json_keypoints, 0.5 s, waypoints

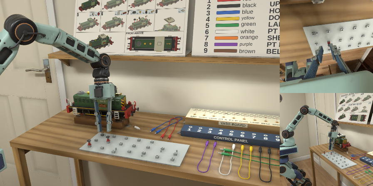R 421 -332 875, -28 -13 -95, 18 -98 8, 29. Base. Camera -535 -928 1376, 87 38 -31, 39 -92 -5
{"arm": {"points": [454.3, -317.0, 989.4, 416.3, -308.1, 873.3, 425.2, -356.2, 877.0]}, "base": [0.0, 0.0, 0.000]}

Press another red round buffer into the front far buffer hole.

{"arm": {"points": [456.9, -339.1, 978.2, 408.7, -327.2, 866.2, 421.7, -374.4, 866.3]}, "base": [0.0, -0.1, -0.001]}
